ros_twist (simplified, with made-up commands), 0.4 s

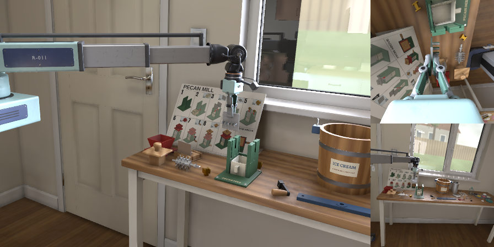R 561 -691 214, 0 0 -100, -98 22 0, 3. Base. Camera -742 -1102 540, 87 41 -26, 43 -90 3

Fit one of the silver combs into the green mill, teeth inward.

twist: {linear: {x: -0.045, y: -0.140, z: -0.019}, angular: {x: 0.01, y: 0.00, z: 0.27}}
gripper: {position: 0.000}
cmd_vel: {linear: {x: 0.000, y: 0.000}, angular: {z: 0.000}}
